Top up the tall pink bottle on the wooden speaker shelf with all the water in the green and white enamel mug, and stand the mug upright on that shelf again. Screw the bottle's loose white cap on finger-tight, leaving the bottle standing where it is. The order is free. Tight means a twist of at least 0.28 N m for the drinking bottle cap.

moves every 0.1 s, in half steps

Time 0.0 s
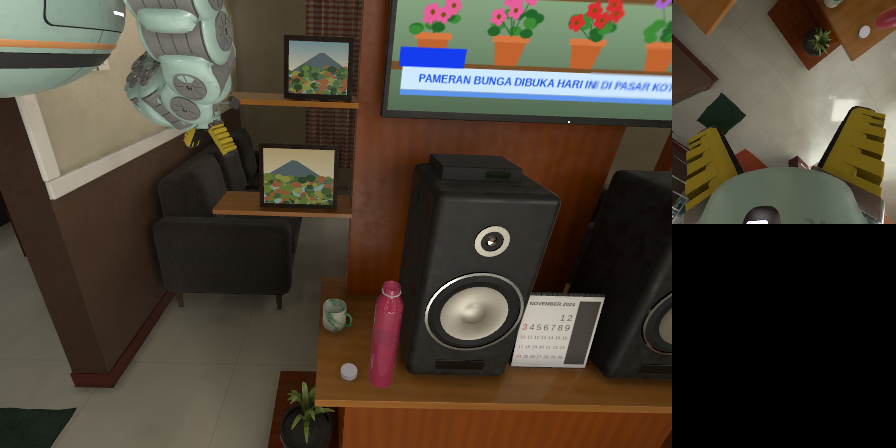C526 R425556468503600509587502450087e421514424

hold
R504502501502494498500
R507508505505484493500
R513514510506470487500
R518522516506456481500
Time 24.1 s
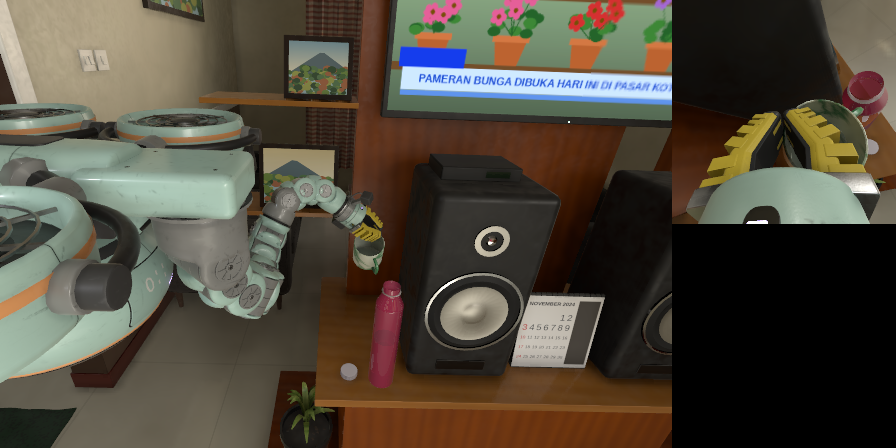C526 R531604461579560508480539410000e464599438

R552512499513504492500
R550514493511504494500
R541514489511504494500
R534516485509504495500
R530518484509504495500
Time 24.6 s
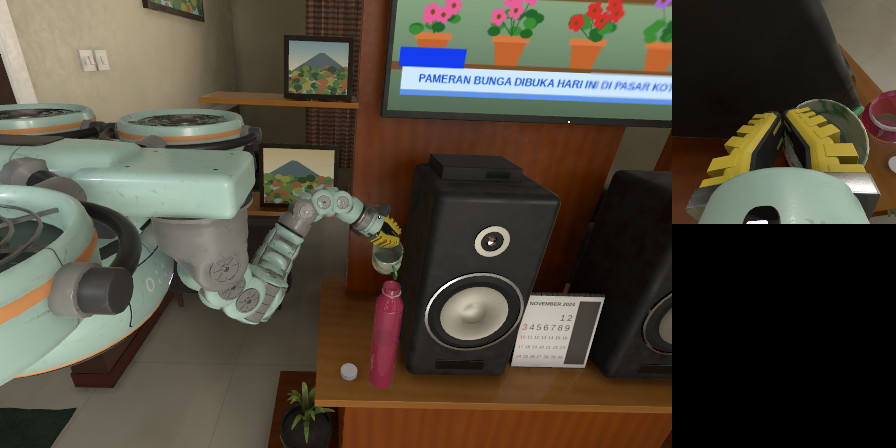C526 R543608460583555511479549415000e472604435

R526514484511506494500
R520506483513508494500
R512500484513508494500
R508496485515508492500
R504496485515506492500
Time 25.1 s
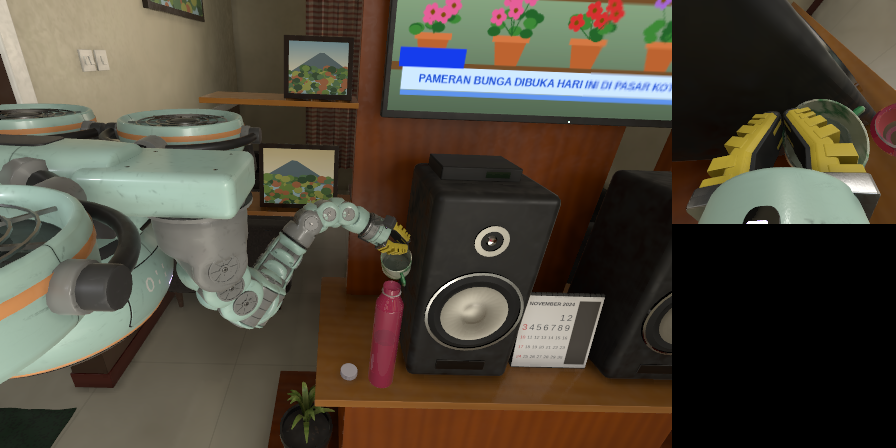C526 R547610456586550512477558422000e473608433

R500498486513506492500
R498498488513504492500
R501496490511504494500
R501498492508502497500
hold
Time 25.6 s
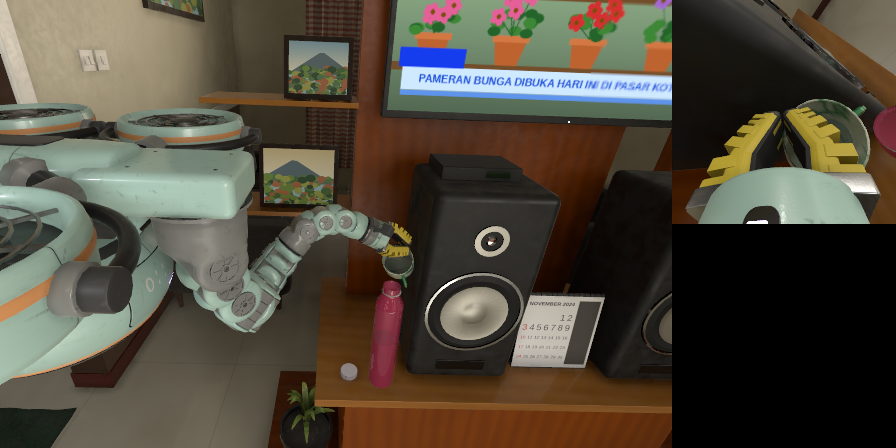C526 R548609452589543514478569431000e470610431

hold
hold
R500498500
hold
hold
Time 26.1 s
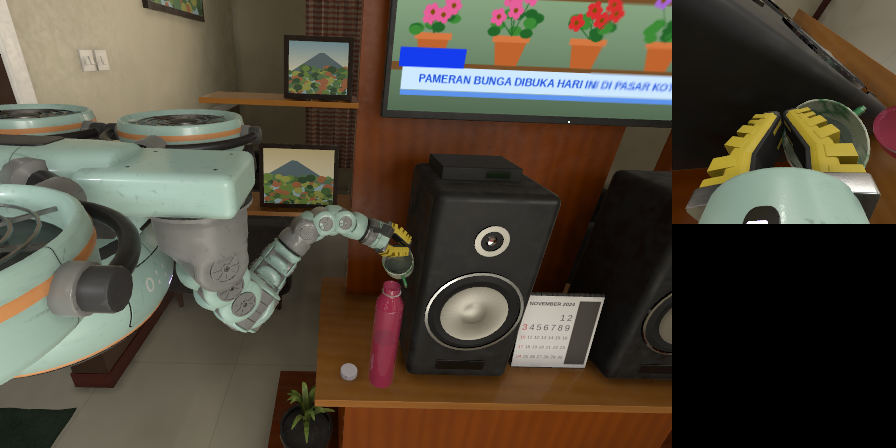C526 R548609452589543514478569431000e470611431

hold
hold
hold
hold
hold
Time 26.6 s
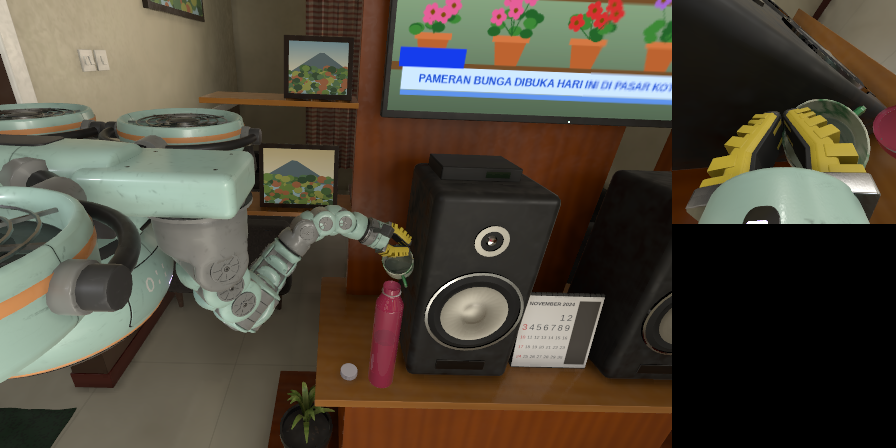C526 R548609452589543514478569431000e470611431

hold
hold
R499498494506502497500
R500496486509504495500
R498498484511504492500
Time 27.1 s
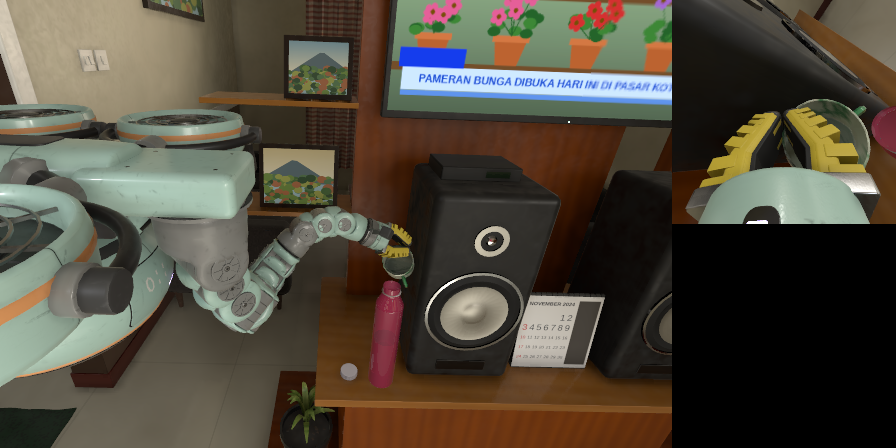C526 R547609451590541514478572434000e469611430

R498496488509502493500
R497496490509500495500
R497494492509500495500
R497496494507500493500
R499496496507500493500
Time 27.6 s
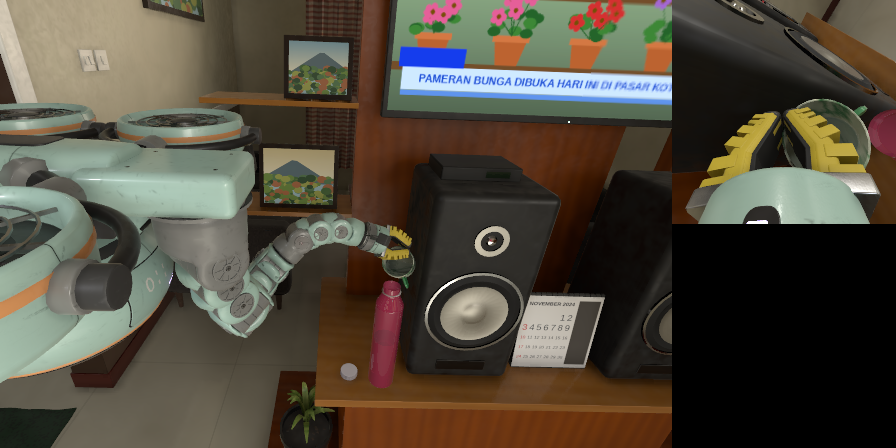C526 R547608448592534517482578440000e466613428

R499498496507500495500
R497496496507500495500
R497496496507500495500
R499496496507500493500
R499496496507500493500
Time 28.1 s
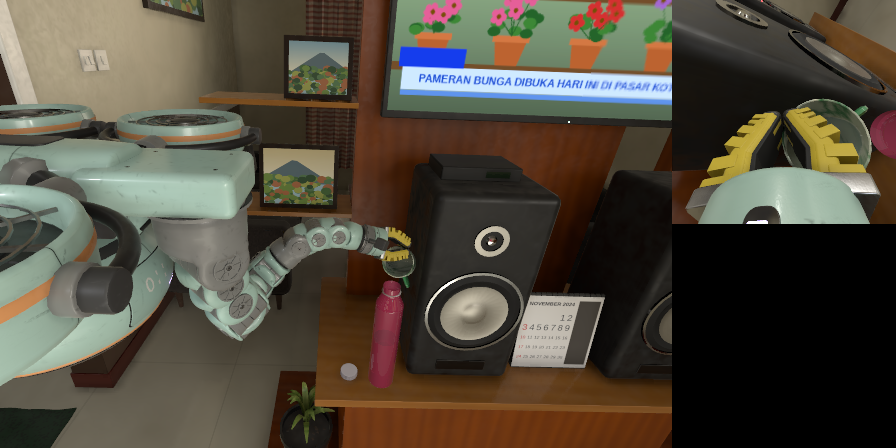C526 R546608447594528520487583445000e464615427

R497498496507498495500
R497498496507498495500
R497498496507500495500
R497500496507500495500
R497498496507500495500
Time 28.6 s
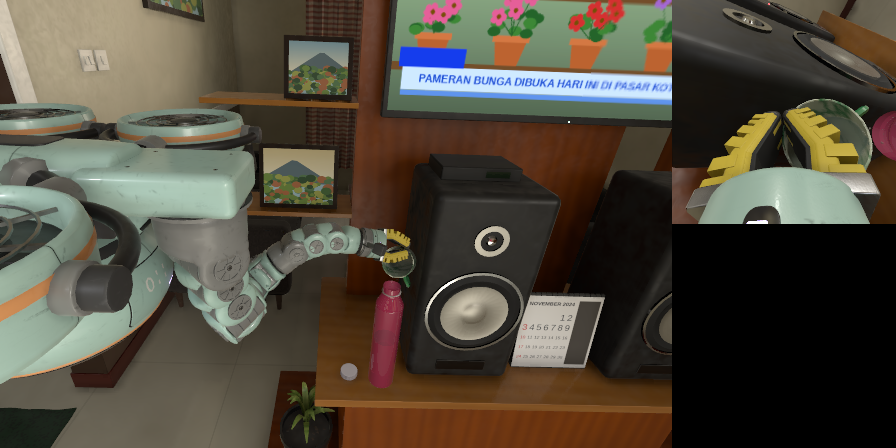C526 R546607446595523522491587451000e461616425

R499496496507498495500
R499496496507498495500
R499498494507500495500e499514492
R497500494507500495500
R497498496510498497500
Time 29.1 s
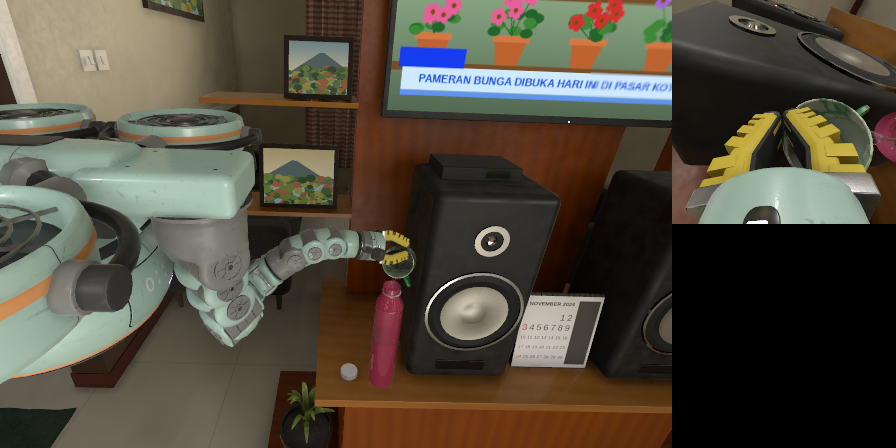C526 R545607445595517524495590457000e460618423

R497498496510498497500
R499498494507500495500
R497498496507500495500
R497498496509498495500
R497498496509498495500
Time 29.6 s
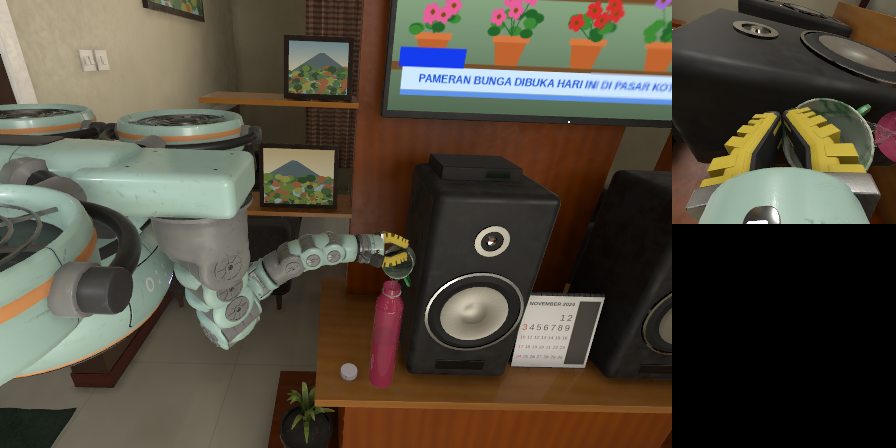C526 R544607444596512527499593464000e458619421

R499498494510500497500
R497498494510500497500
R497500494510498497500
R497502494509498495500
R499498494509500495500e499516490
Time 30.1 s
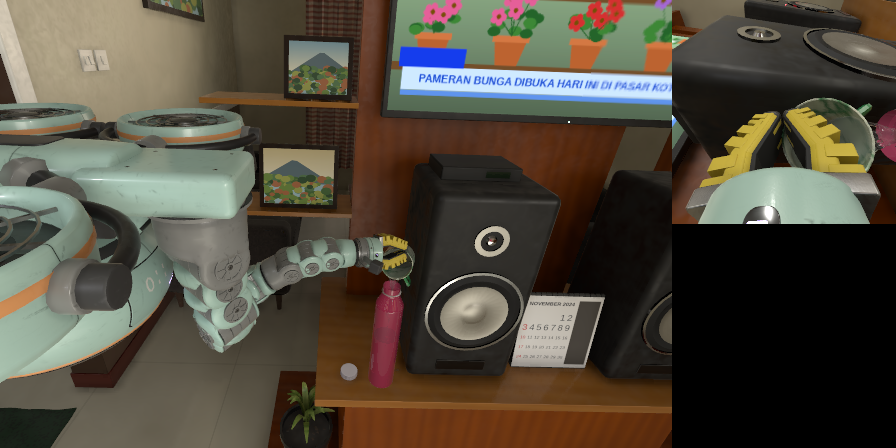C526 R544607442596506529503596472000e457621419

R497496494511500494500
R497496492512500496500
R497498492512500496500e501516490
R499500492512500496500e500518488
R499500490514500496500e497510490
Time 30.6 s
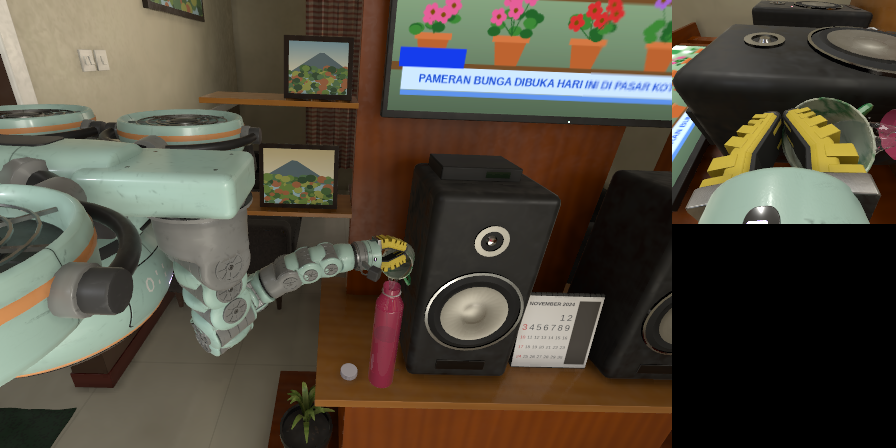C526 R543606441596500529506598481000e457625417

R498500488514500496500e493504491
R496498488514500496500
R496498488516500496500
R496498488516500496500
R496500486518502496500
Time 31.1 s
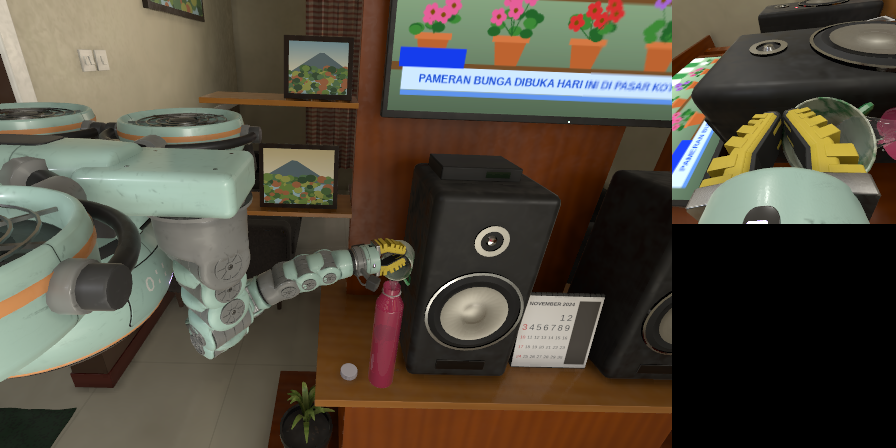C526 R542606438595493529509599495000e455627414

R496500486520502495500
R496502484522502495500
R496502482524502495500
R496502482526502495500
R496502484524500495500
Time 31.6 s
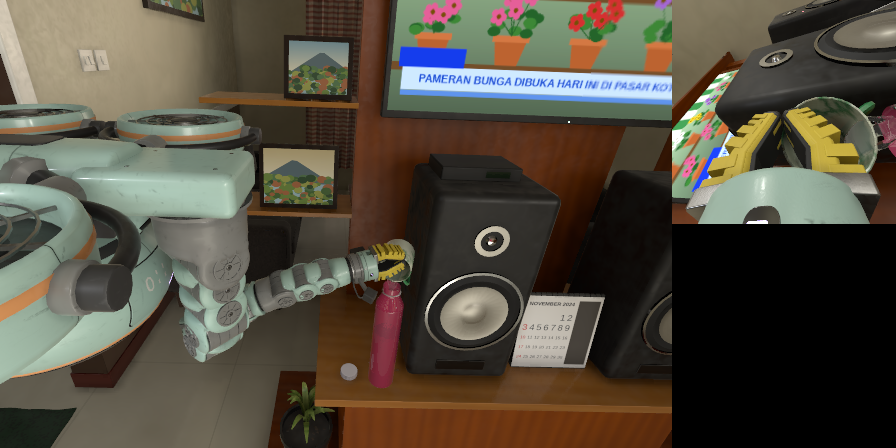C526 R541607434595484525513598515000e452628412

R498502488514500496500
R499502496506500499500
hold
hold
hold
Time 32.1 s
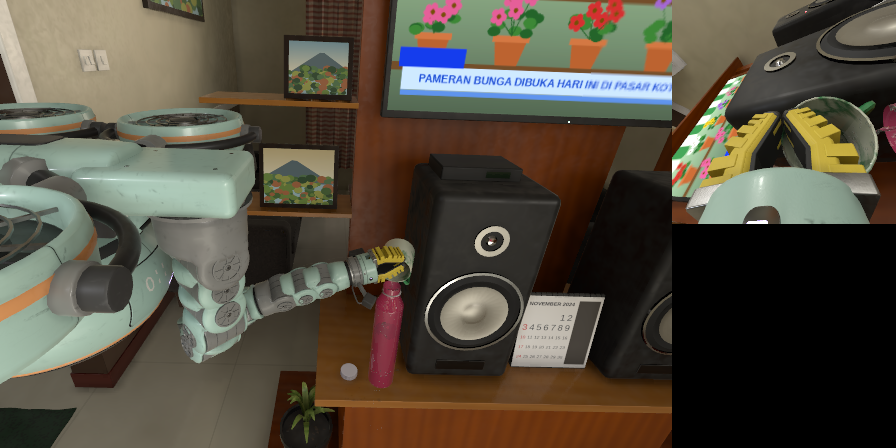C526 R540607432595481524514597522000e452629411

hold
hold
hold
hold
hold
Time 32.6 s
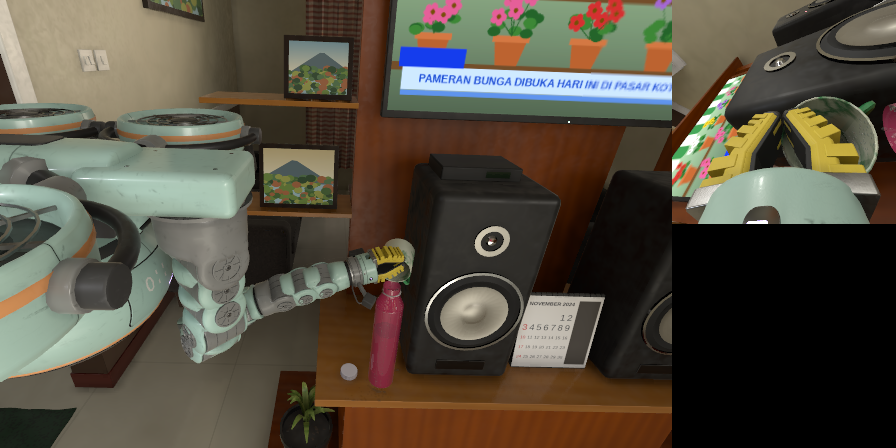C526 R540607432595481524514597522000e452629411

hold
hold
hold
hold
hold
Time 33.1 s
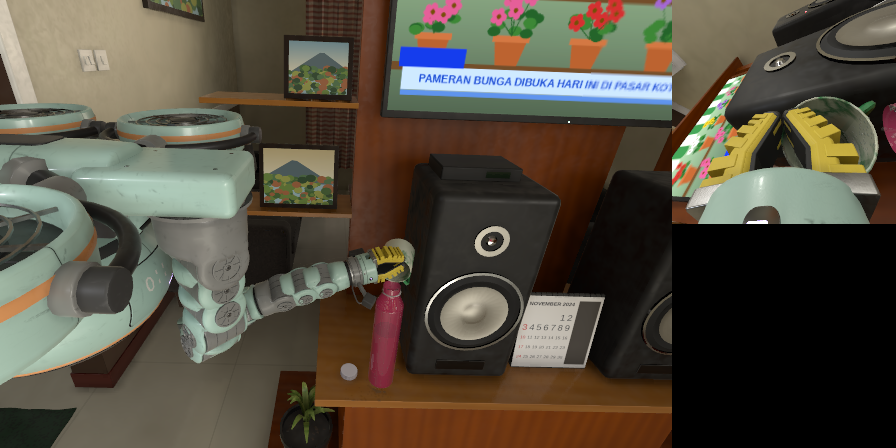C526 R540607432595481524514597522000e452629411

hold
hold
hold
hold
hold
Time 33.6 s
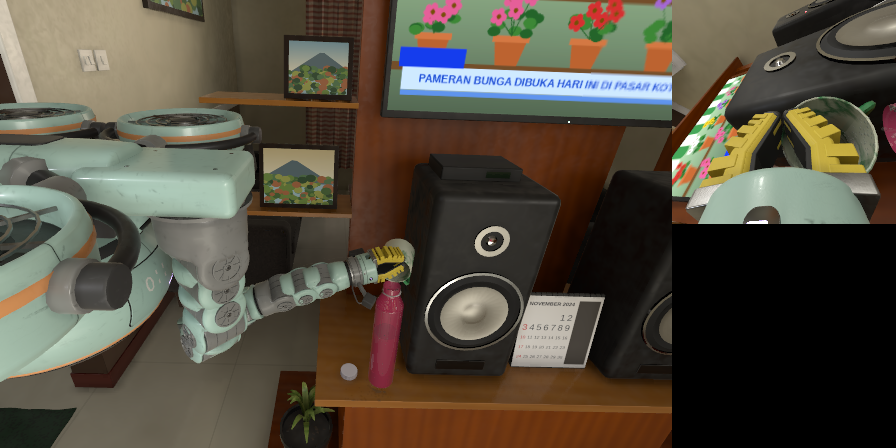C526 R540607432595481524514597522000e452629411

hold
hold
hold
hold
hold
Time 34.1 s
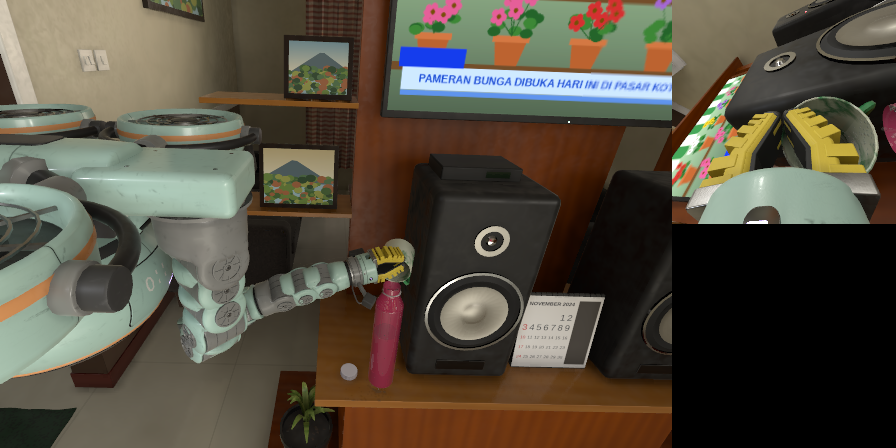C526 R540607432595481524514597522000e452629411

hold
hold
hold
hold
hold
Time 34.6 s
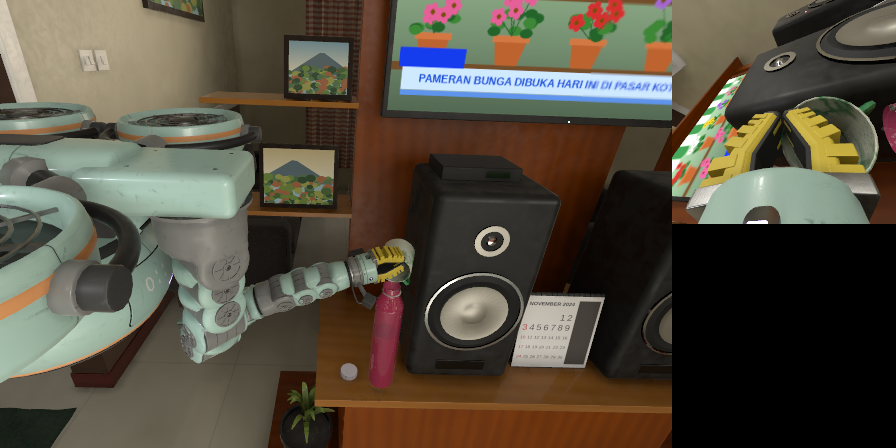C526 R540607432595481524514597522000e452629411

hold
hold
hold
hold
R501496506490500497500
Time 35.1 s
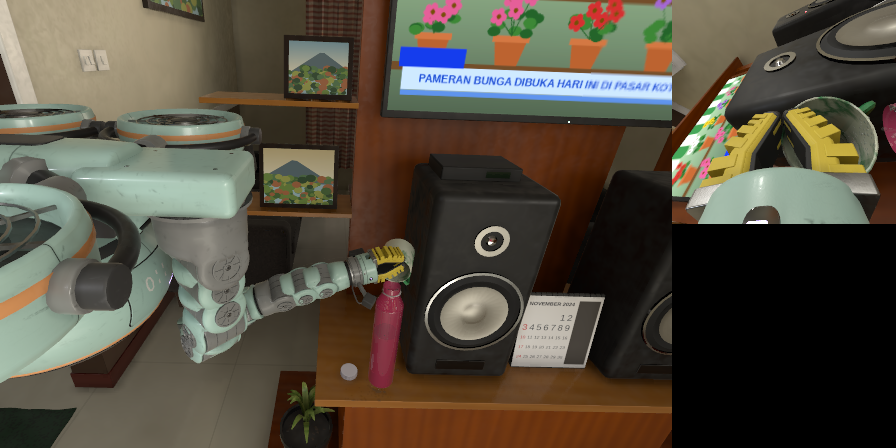C526 R540607432595481524514597522000e452629411

R502492514477500495500
R501488522462500491500
R502486532452500488500
R498494547442498490500
R494508563438496492500
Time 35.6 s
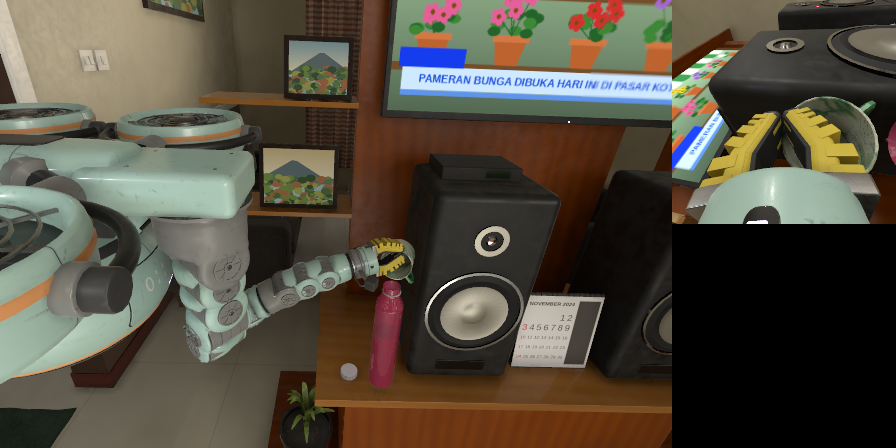C526 R541605439594483531522596486000e456631412

R484532579447488499500e506508511
R475556588458480506500e501512510
R471568585460478505500
R470578581456478504500
R471586572452480502500
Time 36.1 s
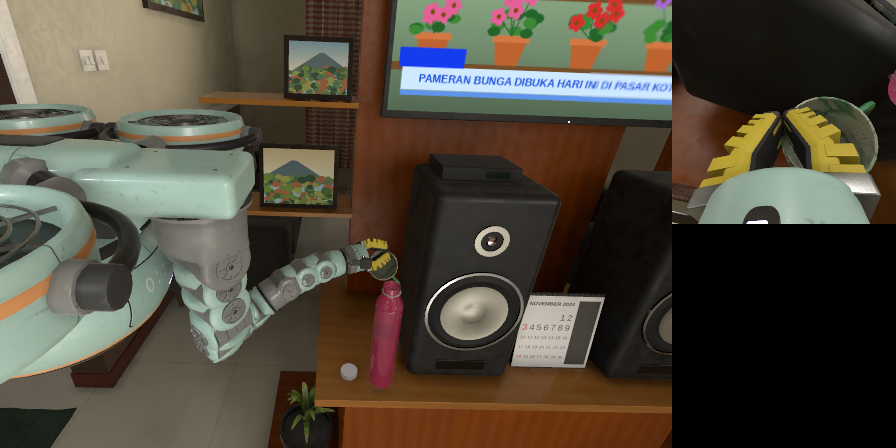C526 R535619460588501548527582450000e457635414

R469590567452480500500
R466594563452480500500
R466596561450480501500
R463596559449478499500
R463594557451476496500
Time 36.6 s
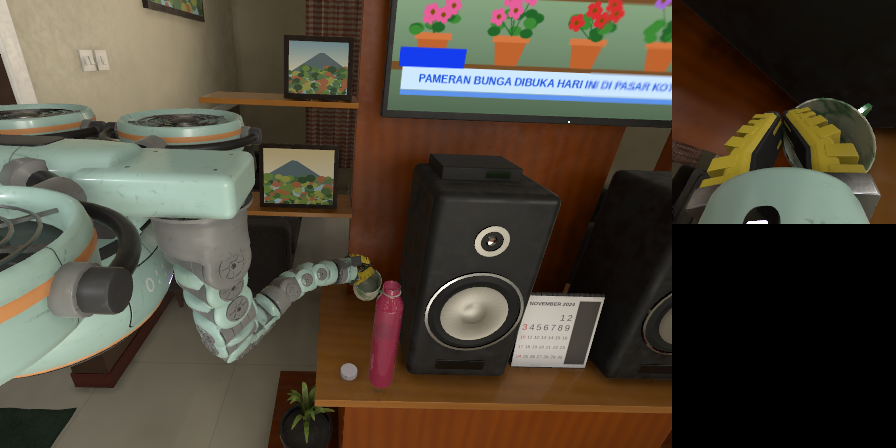C526 R526644477579523557539552424000e459640415

R461596556451474498500
R461598554451472498500
R457598554451468498500
R456598550451466496500
R455592540457464496500
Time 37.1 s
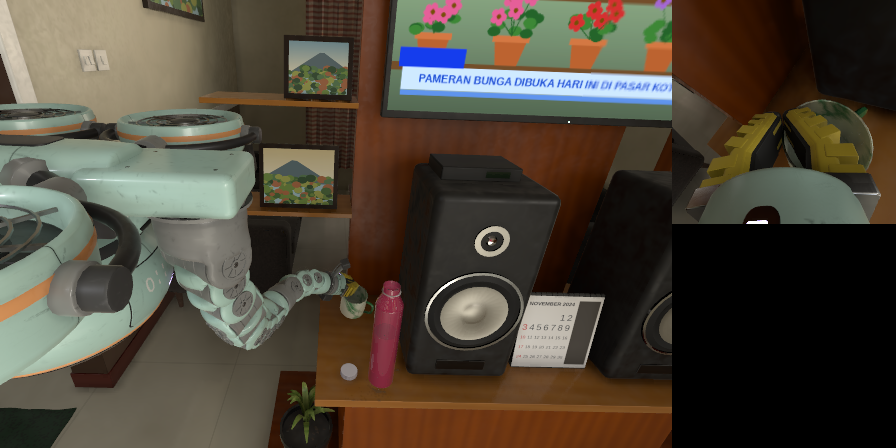C526 R517669490566546559561514422000e464642422

R456584532463464497500
R466570519476466499500
R475554509486468500500
R486544500494474501500
R490536499498480502500
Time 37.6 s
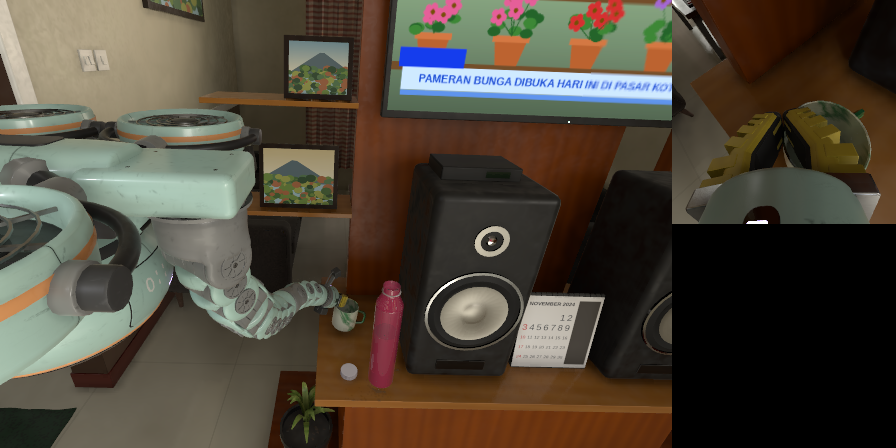C526 R509686494551556565580497441000e469643424

R494526501500488502500
R498518500
hold
hold
R500500502
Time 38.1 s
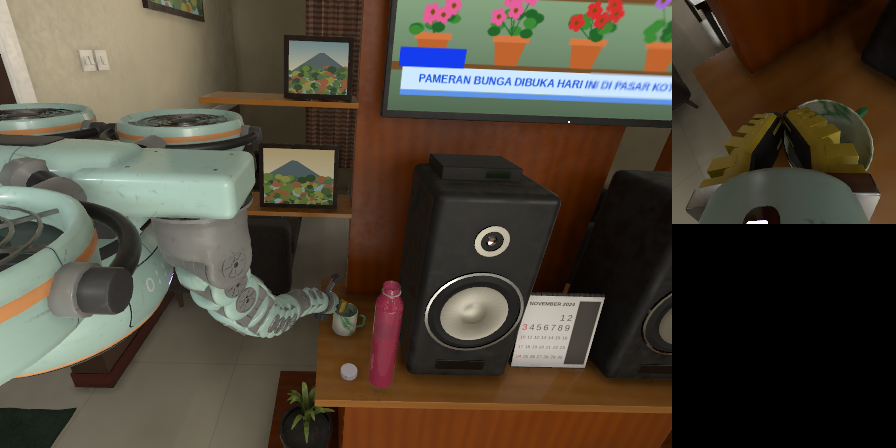C526 R509690494547556568583497445000e470644423

hold
hold
hold
hold
R500500500
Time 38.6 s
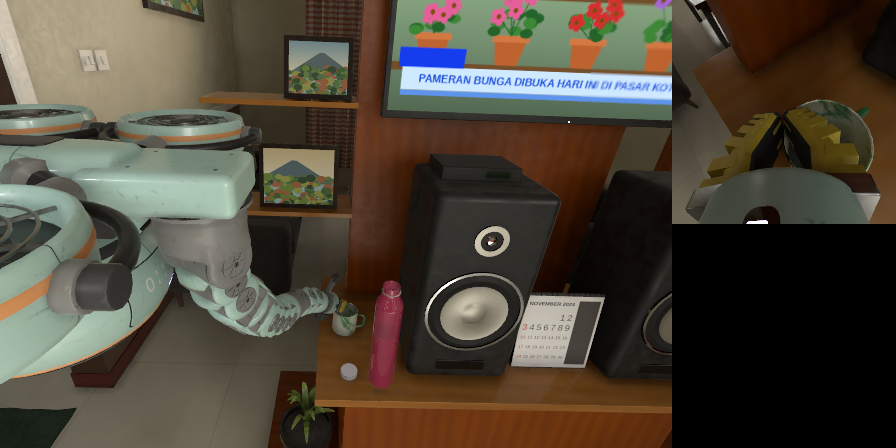C526 R509690494547557568583498445000e471643424

hold
hold
hold
hold
hold
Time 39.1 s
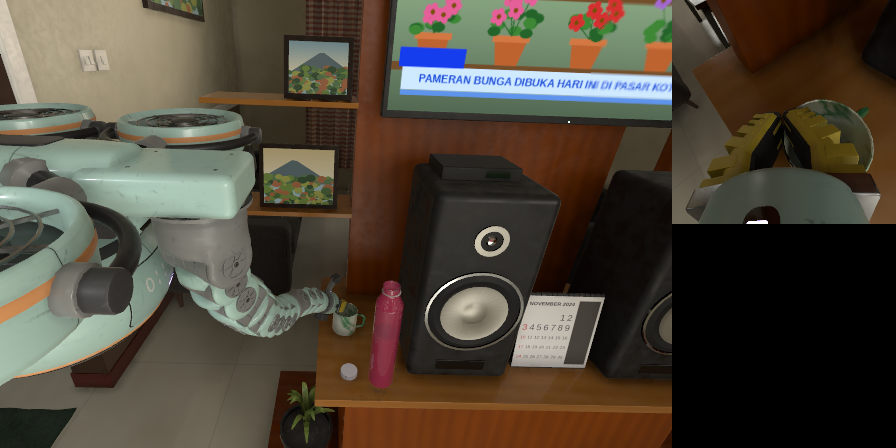C526 R509690494547556568583498445000e470644423

hold
hold
hold
hold
hold
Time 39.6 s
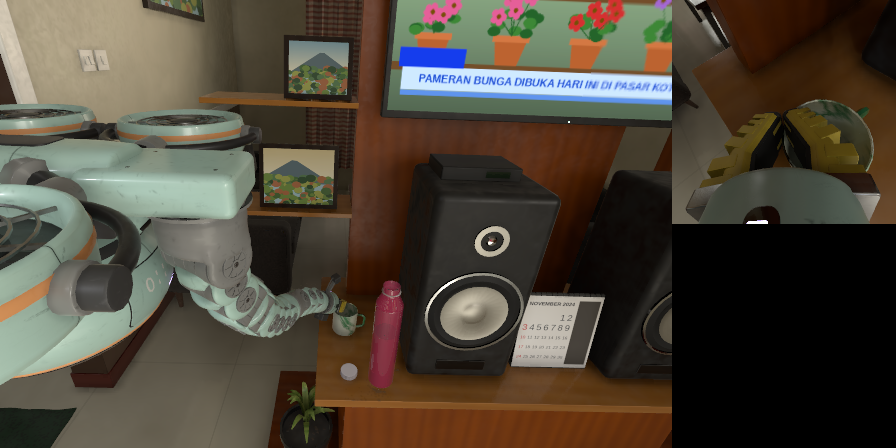C526 R509690494547556568583498445000e470644423

hold
hold
hold
hold
hold
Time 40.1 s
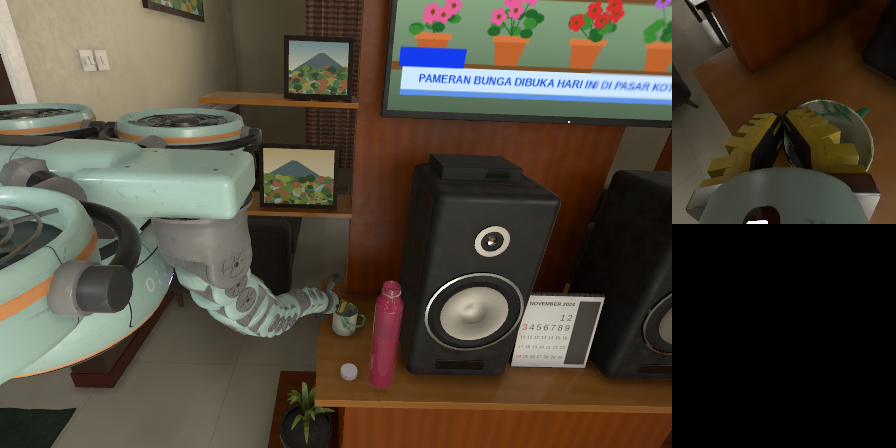C526 R509690494547556568583498445000e470644423

hold
hold
hold
hold
hold
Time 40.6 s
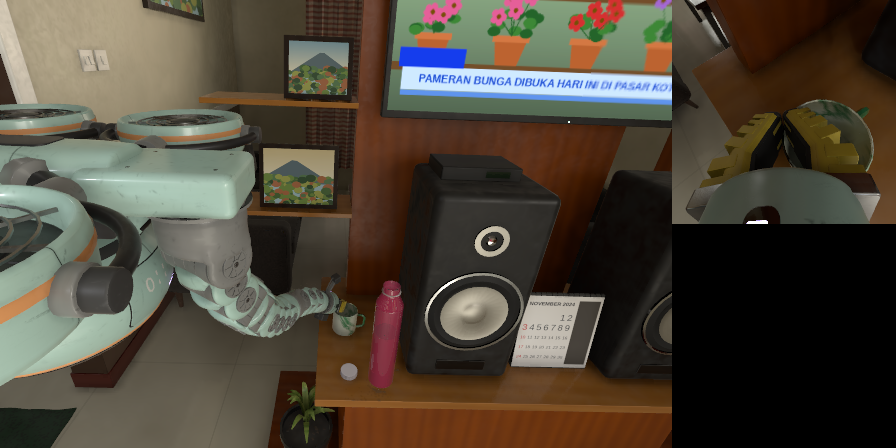C526 R509690494547556568583498445000e470644423

hold
hold
hold
R500502500500500500528
hold
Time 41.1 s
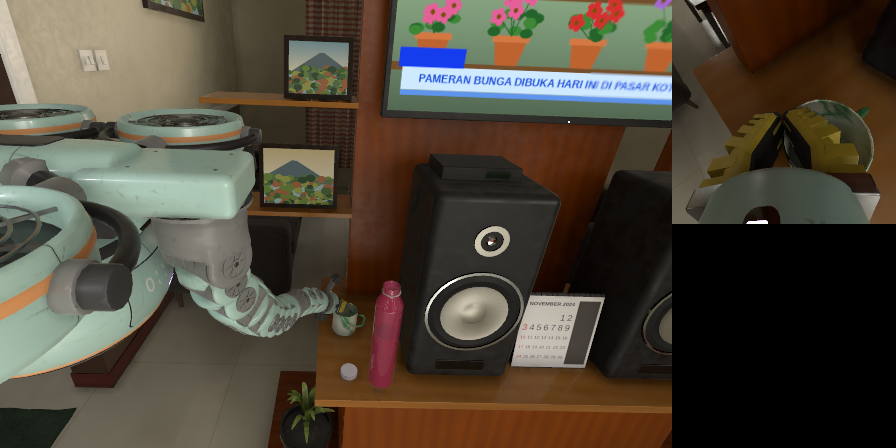C526 R509690494547556568583498445000e470644424

hold
hold
hold
hold
hold
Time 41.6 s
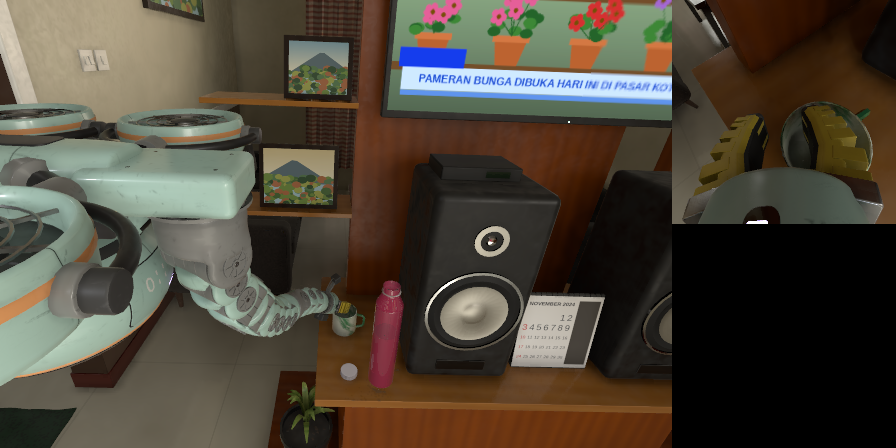C526 R509691494547556568583498445036e471644424

hold
hold
hold
hold
R490484501499498496500
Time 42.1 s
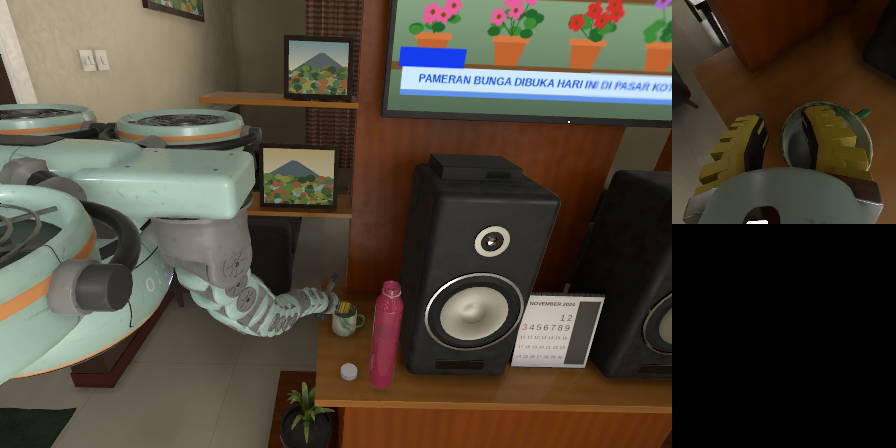C526 R509691494547556568583498445035e471644424

R482468500501498492500
R481456494501502492500
R485452482500508498526
R496454468499520510500
R502470455499530522500e457478492
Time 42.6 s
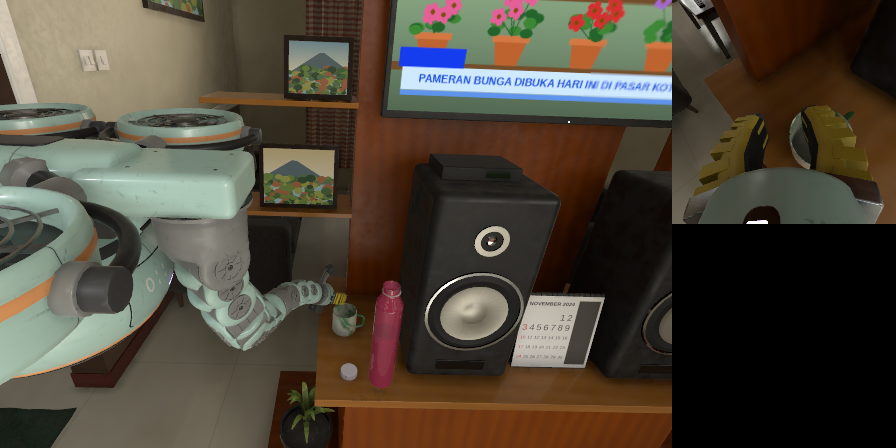C526 R505679491551556566580497440035e461642420

R501488447501538536500e465476495
R498504442502546546500e475478497
R498514440501552550500e486480500
R500516439498554549500e495480505
R502516439498556547500e501480506
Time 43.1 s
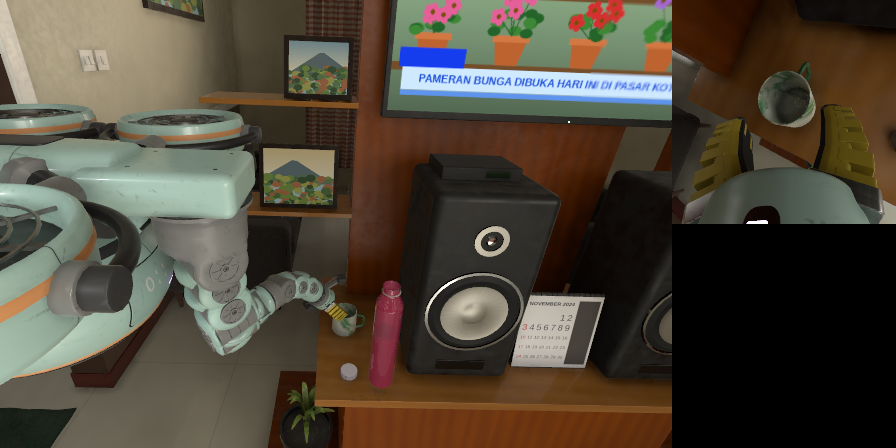C526 R505679476548575546546523414063e455637419

R500514439498558545500
R498516440498560543500
R498516442497560541500
R501516443497562539500
R501516443495564539500
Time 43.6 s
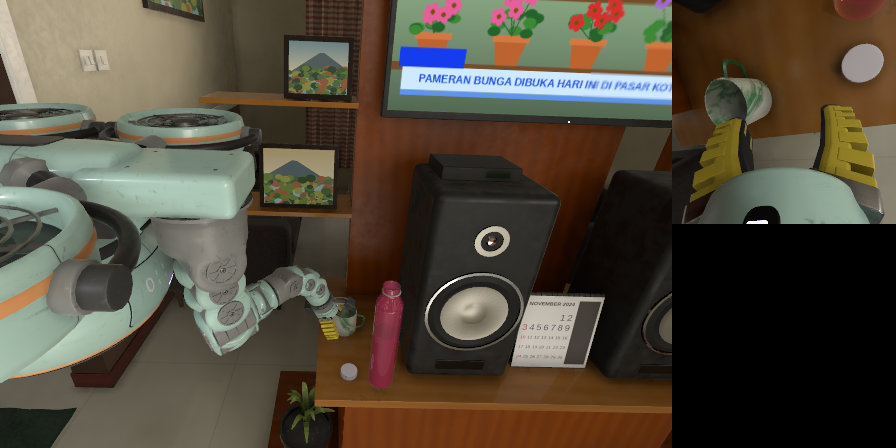C526 R506683461535591523486529405063e458633420

R501516443495564539500
R503516445495562537500
R508516451494554533500
R511516458494548529500
R516518468493540523500
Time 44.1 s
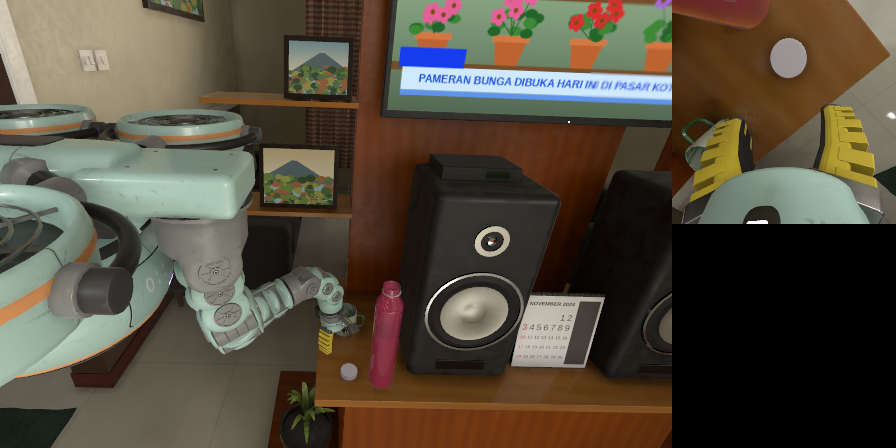C526 R507687448513599506434513426063e468632420

R521518475494532519500
R525518478496526517500
R524516481496522515500
R514510486497514508500
R503504494
